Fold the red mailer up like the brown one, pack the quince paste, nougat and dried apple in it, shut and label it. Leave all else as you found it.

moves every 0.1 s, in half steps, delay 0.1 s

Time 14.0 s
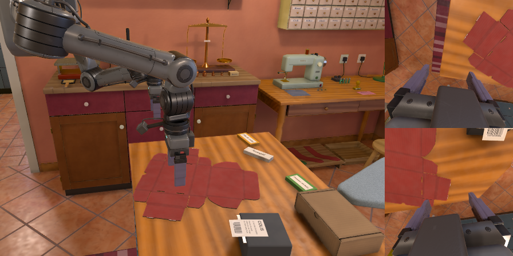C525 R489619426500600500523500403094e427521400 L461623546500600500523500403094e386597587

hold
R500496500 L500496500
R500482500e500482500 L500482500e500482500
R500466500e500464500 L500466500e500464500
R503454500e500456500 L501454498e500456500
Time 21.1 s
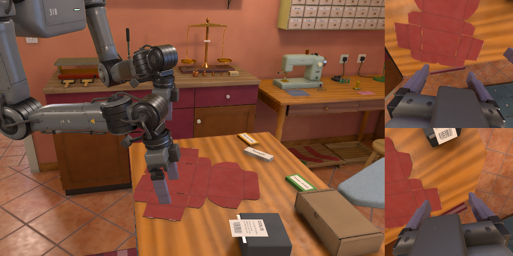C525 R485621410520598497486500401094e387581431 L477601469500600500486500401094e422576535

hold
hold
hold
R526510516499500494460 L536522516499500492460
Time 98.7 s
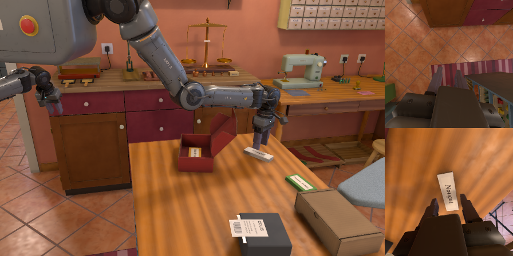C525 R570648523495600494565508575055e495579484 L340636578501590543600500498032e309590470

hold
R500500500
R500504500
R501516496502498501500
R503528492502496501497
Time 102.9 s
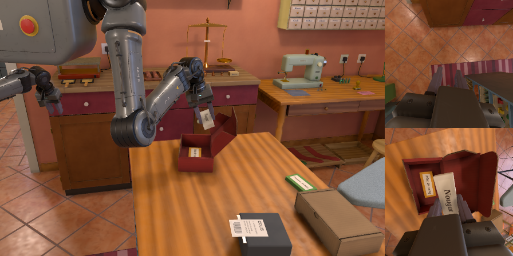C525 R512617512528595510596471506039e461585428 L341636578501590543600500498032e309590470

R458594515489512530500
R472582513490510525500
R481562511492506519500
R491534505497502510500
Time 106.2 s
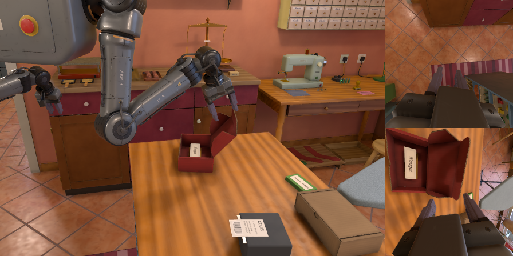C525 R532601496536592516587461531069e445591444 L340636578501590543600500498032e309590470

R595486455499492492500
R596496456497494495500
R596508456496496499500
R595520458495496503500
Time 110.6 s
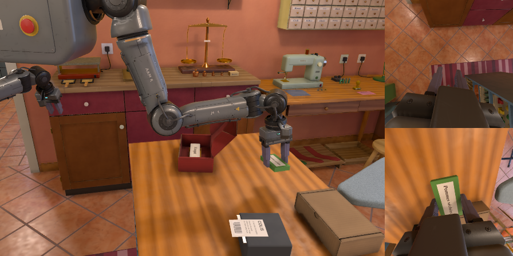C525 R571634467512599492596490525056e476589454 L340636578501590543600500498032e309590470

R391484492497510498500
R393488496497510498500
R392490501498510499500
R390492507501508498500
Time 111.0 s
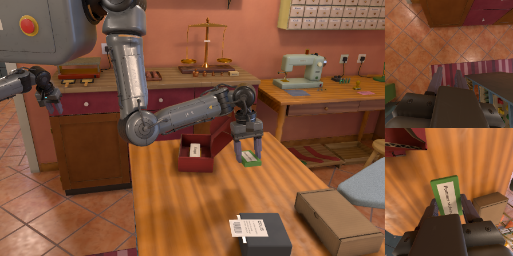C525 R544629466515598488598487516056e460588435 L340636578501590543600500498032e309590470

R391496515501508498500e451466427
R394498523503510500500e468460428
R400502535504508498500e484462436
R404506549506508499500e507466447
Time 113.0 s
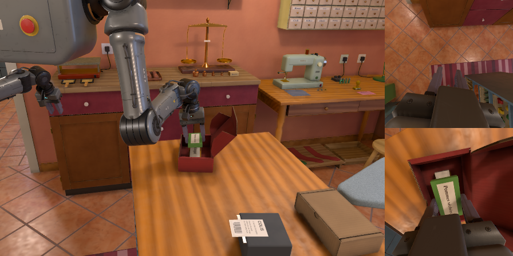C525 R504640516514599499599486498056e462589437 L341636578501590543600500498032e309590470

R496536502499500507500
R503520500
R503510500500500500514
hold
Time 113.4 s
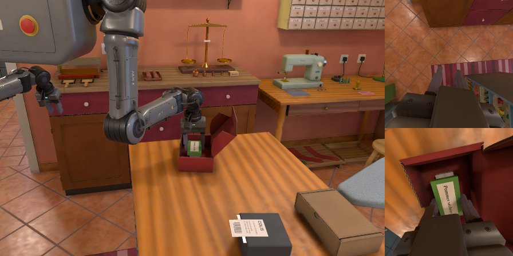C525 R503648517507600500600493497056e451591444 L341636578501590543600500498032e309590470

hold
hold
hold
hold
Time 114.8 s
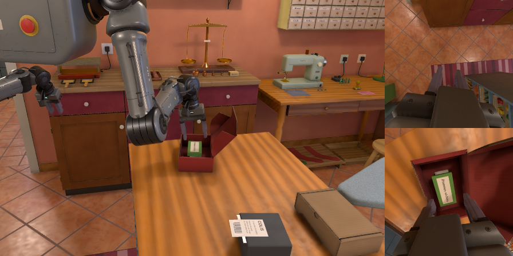C525 R503635516516599500599484497070e468587435 L340636578501590543600500498032e309590470

R470494509
R439490518
R432490518
R439490515
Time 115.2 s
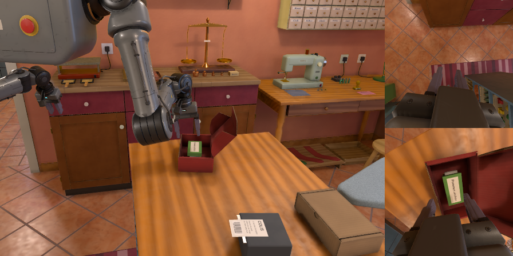C525 R495634519516599500599484497070e472586434 L340636578501590543600500498032e309590470

R463494508500500500500
hold
hold
R500500500
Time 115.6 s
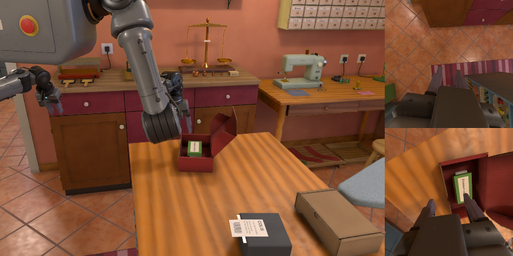C525 R488633520516599500599484497070e478584434 L340636578501590543600500498032e309590470

hold
B500501496
B501503490
B502504483
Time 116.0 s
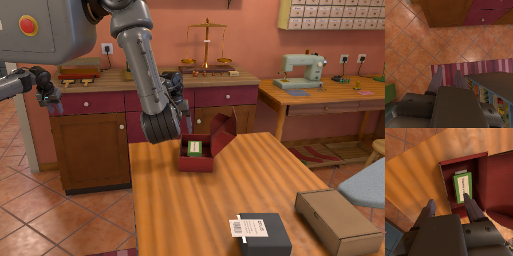C525 R488633520516599500599484497070e478584434 L341636578501590543600500498032e309590470

B503506476
B504508470
B505509464
B506511457
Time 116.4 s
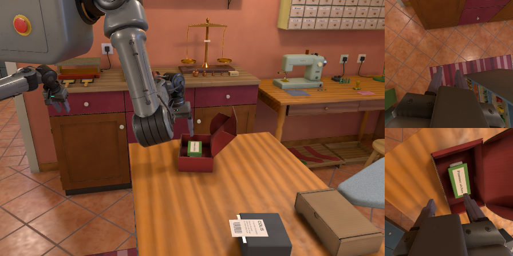C525 R490633513515599498598484489070e473584429 L348636584505590542599500489032e308590478

B507512451
B507513446
B508515441
B509516436
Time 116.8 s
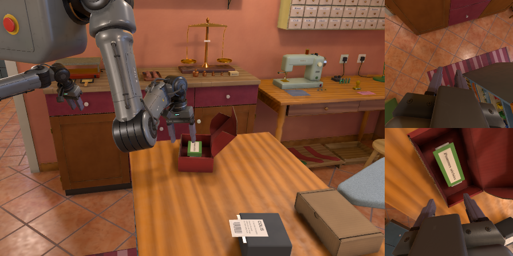C525 R492633501515599496595484473070e463584421 L363636593512590541596500474032e306590493

B510517432
B510518429
B510518426
B511519423
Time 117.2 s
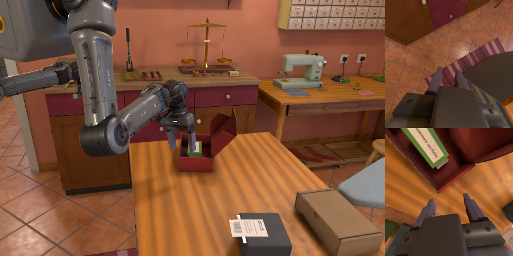C525 R492633484514599493587485453070e446584412 L385636601520590538589500453032e308590516

B511519421
B511520419
B511520418
B512520418
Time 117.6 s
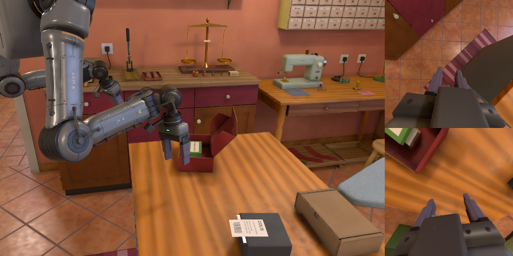C525 R486633464512599490573485433070e425584406 L413636604529590532574500433032e317590540

B512520419
B511520420
B511520421
B511519423
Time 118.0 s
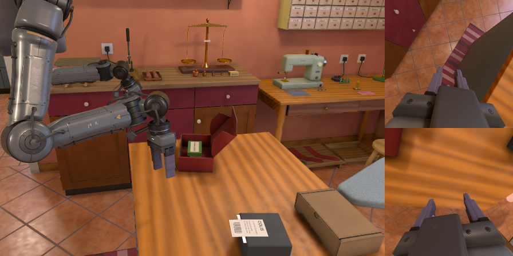C525 R476633446509599487554485417070e402584406 L440636600536590523555500417032e331590563

B511518425
B510517429
B509517433
B508516437
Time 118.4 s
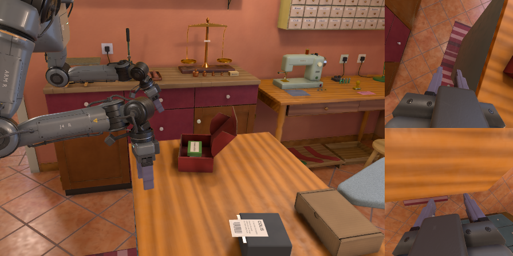C525 R464633433506599486534485407070e382584410 L464636591540590515535500406032e350590579

B508515441
B508513446
B507512452
B505510458
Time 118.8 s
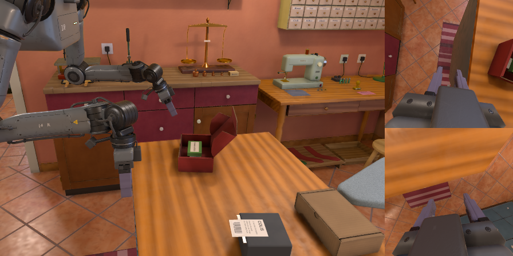C525 R452633424503599485516485403070e367584417 L480636580542590507517500401032e367590589

B504509464
B504508470
B503506477
B502504484
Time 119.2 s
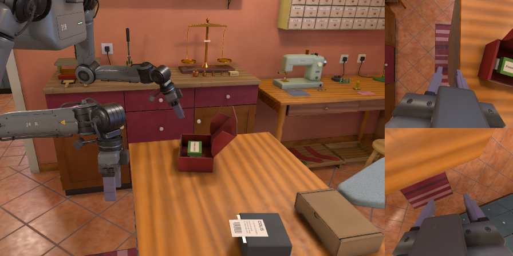C525 R444633421501599485506484401070e358584423 L489636573543590503507500400032e378590594

B501502491
hold
hold
R512502527501500493524 L519480502503512502468
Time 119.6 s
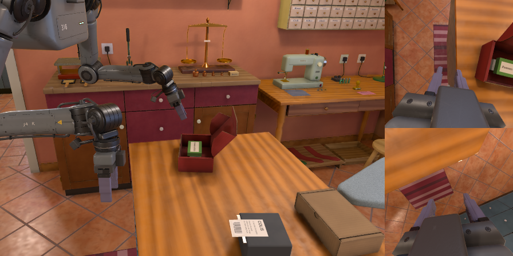C525 R443633420501599484504484401070e356584425 L491636571543590502504500400032e381590595

R522506556502500484500 L537460504506526505500
R531504571503500480500 L553450501508532506500
R530500578505500478500 L561450497509534507500
R532498579505500478500 L569452494512536507500
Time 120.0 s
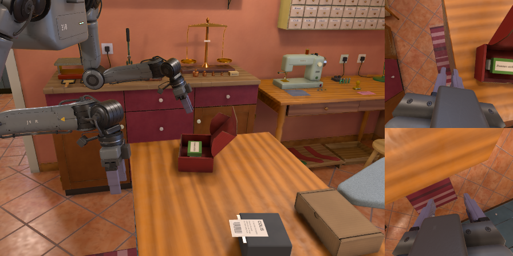C525 R447634430510598486502485401071e356585426 L498629571540592498488503401016e389593581

R532496579503500477500 L575452493512536507500
R532494579503500477500 L577456490509534507500
R533492577505500478500 L579458481509534507500
R533492580505498478500 L580462480509534507500
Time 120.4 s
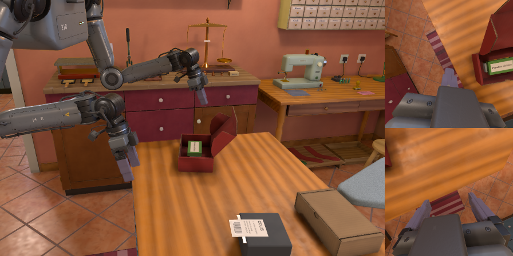C525 R455633450529595488499488401094e359584421 L516617569533594495458510410000e412590568

R534494583505498478500 L581464478509534507500
R532498579505500478500e591500476 L578468473509536505500
R532498579506500479500e592504500 L575472467509536505500
R529502582505498481500 L569480465509534507500
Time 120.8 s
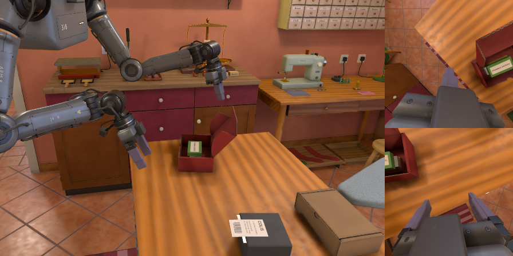C525 R462632467545589491498491400094e378583411 L534610562527596494434514426000e434580567

R531506576503498480500 L567482461508534506500
R530510578505500481500 L558486457508536506500
R527514578504500483500 L547492453508536506500
R530518575504498483500 L540496447508534506500
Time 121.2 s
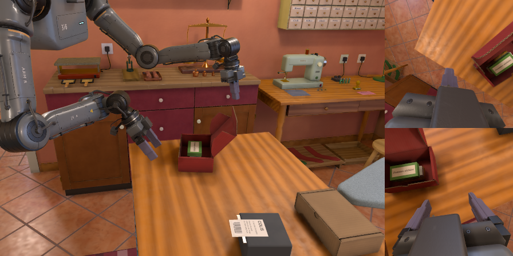C525 R469634485558581494497495400094e393586419 L548606553519598494416514448000e452566570

R531522573504498483500 L532500444509534505500
R529526572504500483500e511514557 L520506439509536505500
R528530571504500483500e513512557 L507510437508536506500
R529534566502498484500e509510556 L494516431506534505500
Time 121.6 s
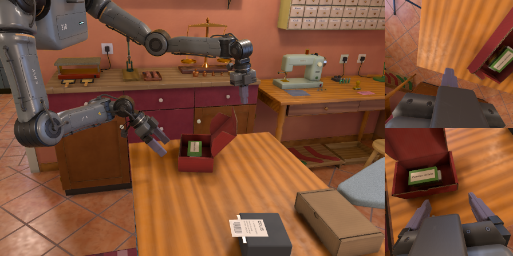C525 R476639501569573496497497400094e396590433 L554607541514599497404512474000e463551568

R527536562504498485500e508508557 L481522428506534505500
R520532552504500488500e507504549 L473522435506530505500
R514524540502500491500 L473518448506524505500
R508514522 L482512468503514502500
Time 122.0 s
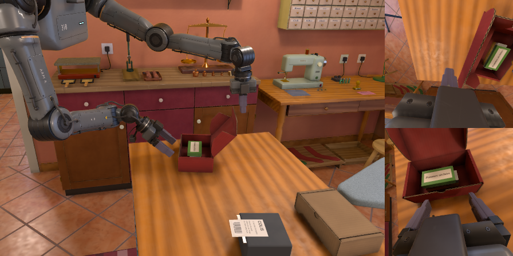C525 R482646514576565497497500400094e398591445 L549611526509600499400509498000e465545560

hold
hold
hold
hold
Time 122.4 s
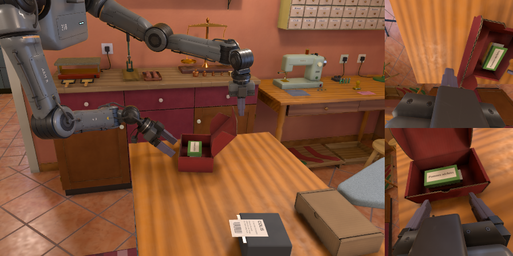C525 R482647516577564498497500400094e399591449 L548612523508600500400508502000e465545558

hold
R511506499 L494542501
R521512496 L484576500500500497500
R515508497 L459548500e474556520
R503502500502498501500 L437498499499502494500e456578529
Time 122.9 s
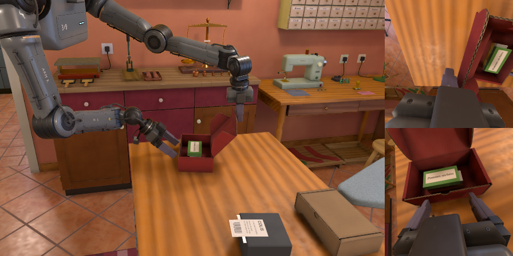C525 R485649515577564498497500400094e399591449 L546620523509600500400509502000e464548559

L432476502500502487500e434594522
R498502499500500500500 L431478504499500482500e418598509
L422486504501498483500e408590493
L412494504502498488500e401580477
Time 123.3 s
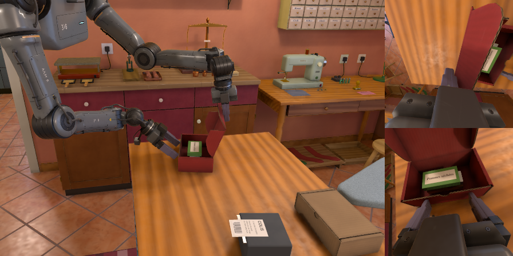C525 R485649515576565498498500400094e399591448 L532617523519598499402519503000e450567563

R500498500 L411508503499500494500e403564477
L418522504e413550490
L441534504e442534512
L465544503502500501500
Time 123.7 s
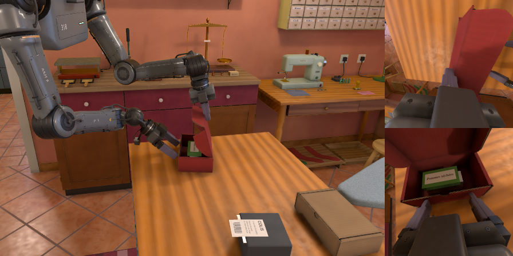C525 R485649515576565498498500400094e400591448 L514618524525597499403525503000e429582560

L485546503
L494546501
L497534500
hold
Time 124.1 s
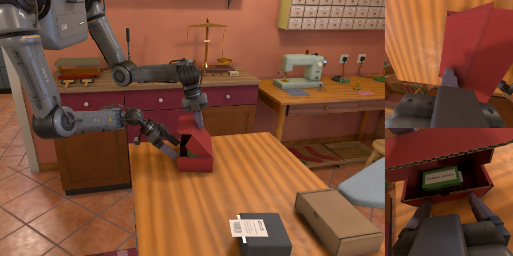C525 R485649515576565498498500400094e400591448 L509628524525597499403525503000e427584568

hold
hold
L532528495500500497500
L563556491499500494500
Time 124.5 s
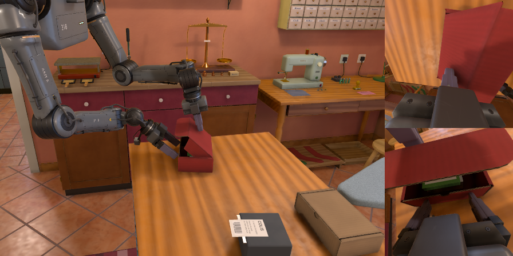C525 R485649515576565498498500400094e400591448 L509630524524597499403524503000e427584570

L577562500500500487500
R494496501500500497500 L570558499500500477500
R463478496500500487500 L541540500499500469500
R434452493500500477500 L513512500499500463500
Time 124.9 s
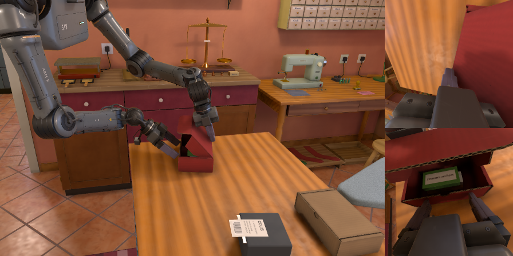C525 R485649515577564498498500400094e399591448 L523642523534594500406534503000e441576580

R438432491498500473500 L493502499500500472500
R463418491498500470500e448506494 L491500498499500482500
R505414497501500467500e448506510
R530432504499502469500e465504521 L498500499
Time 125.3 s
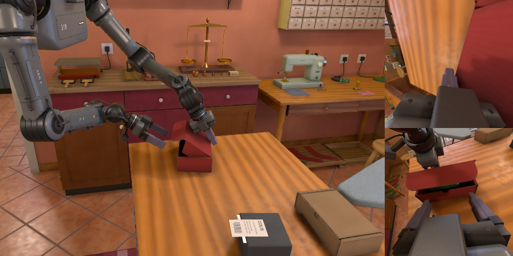C525 R474634514588548499499500400094e391592445 L524644523552586499414552502000e441575590

R539486508498502480500e475504534 L500500500
R532542511e488502534
R529554505501500498500
R536542500
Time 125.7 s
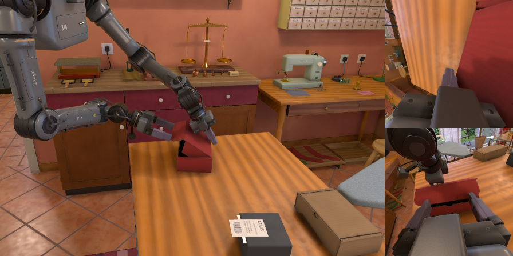C525 R481631515594535498498500400094e385593452 L524644523553585499415553502000e441575591

R540528498
R538520500
R534512499
R530506498 L500500500501502496500
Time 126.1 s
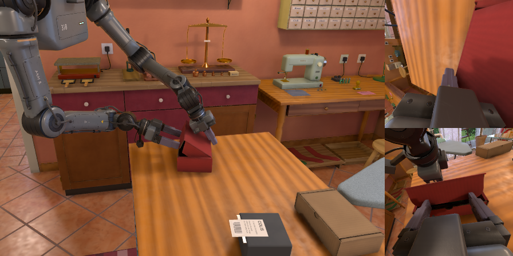C525 R489638515594534498498500400094e390593455 L524644523553585499415553502000e441575591

R517506498 L501498498501502483500
R506506499 L498498499500500472500
R497504500 L494500501499500469500
R492502497 L493500499500502472500
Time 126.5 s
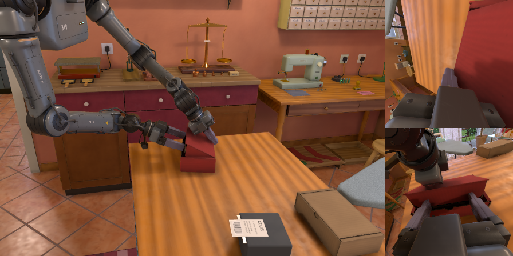C525 R492639515594534498498500400094e391593456 L525643523562578499422562502000e442573594

R475500480 L493502502500502484500
R458500459 L494502501499502494500
R444502435
R442496418e463494412 L496504499500500497500
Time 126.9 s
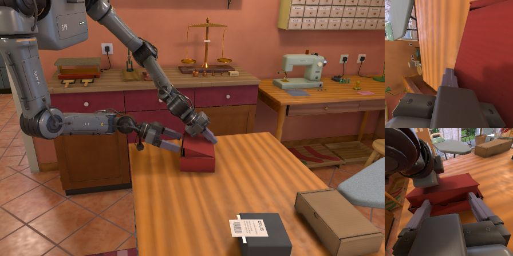C525 R487639511594534498498500400094e387593451 L525642523572569498431572501000e444570597

R455488405 L497502498500500487500
R471482408 L498500499500500474500
R487488443 L498500499499500469500
L497500500499500469500
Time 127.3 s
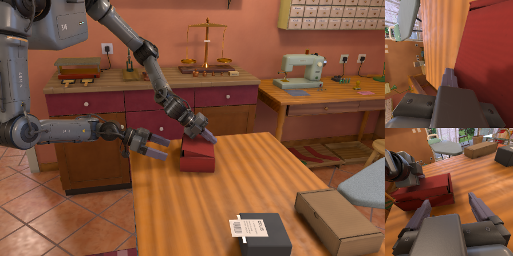C525 R477637491594535498498500400094e379590431 L524642523578562498438578501000e446569596

R500500503 L499500502501500473500
L500498503501500480500
L500500500500500487500
hold
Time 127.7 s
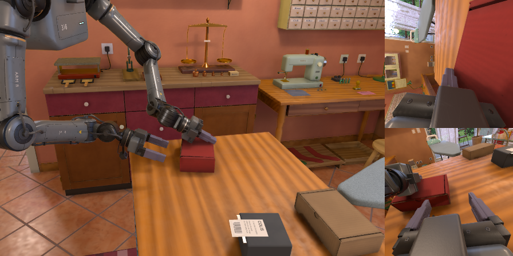C525 R476637489594534498498500400094e379590429 L524642523589546498454589501000e448568591

L500500500
hold
R501500496497500500460 L500500500500500500500
R510500472487496497460 L500496500499500504500
